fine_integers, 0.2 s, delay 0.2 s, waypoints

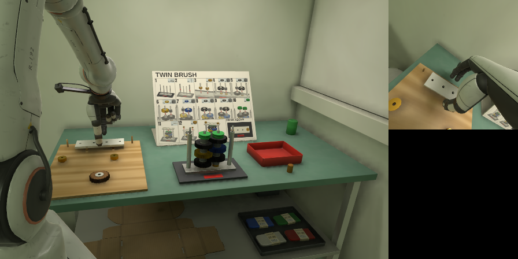R 472 492 57, 1 0 -100, 54 84 1, 75, tips 21 18 177, 34 115 178, 9 115 178, -14 57 94, -30 55 85. Base. Camera 8 -399 459, 69 63 -36, 69 -72 5
47163,49178,5726,8743,30129,79,7514,2108,1828,17655,3384,11468,17796,928,11477,17750,-1381,5715,9380,-3002,5522,8456,0,0,0

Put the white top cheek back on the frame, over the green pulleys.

46989,49068,4382,8876,30112,-20,6536,2108,2328,17655,3384,10968,17796,928,10977,17750,-1388,5721,9338,-2980,5586,8403,63,-14,-1
